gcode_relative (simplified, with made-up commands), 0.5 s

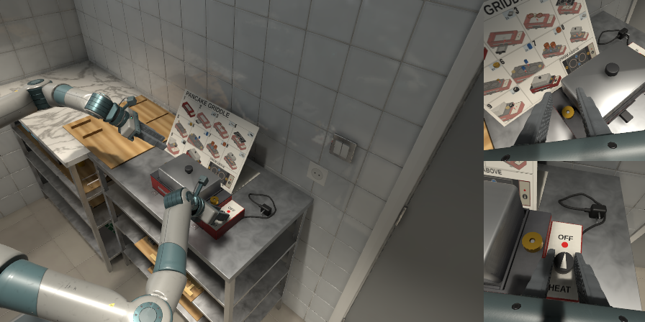R 717 -383 73, 67 1 -74, 2 -100 0, 33. L 716 -57 207, 62 -34 -71, -48 -88 0, 41. Base. Camera 170 -939 981, 58 50 -65, 69 -72 5

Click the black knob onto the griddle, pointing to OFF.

T1 G91 G1 X1.1 Y-1.0 Z20.7 A0.0 B-0.1 C0.5 S0.6
T2 G91 G1 X1.3 Y-0.8 Z-1.0
